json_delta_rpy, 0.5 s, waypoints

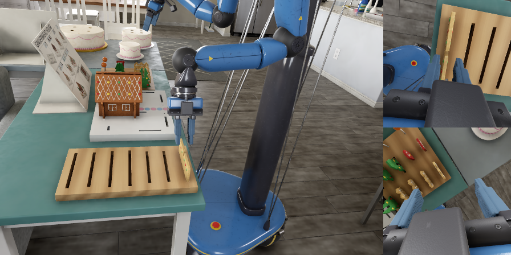R 414 -449 253, 28 -20 -94, -32 -94 10, 94. L 290 334 98, -3 34 -94, 100 7 -1, 26. Base. Camera 378 1033 549, -13 -86 -50, -99 10 9

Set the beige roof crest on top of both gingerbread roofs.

{"right": {"position": {"x": 0.2, "y": 0.0, "z": -0.1}}, "left": {"position": {"x": -2.5, "y": 13.8, "z": -35.6}, "rotation": {"roll": 0.0, "pitch": -0.4, "yaw": 0.9}}, "base": {"forward": 0.0, "left": 0.1, "turn_left": 0.0}}
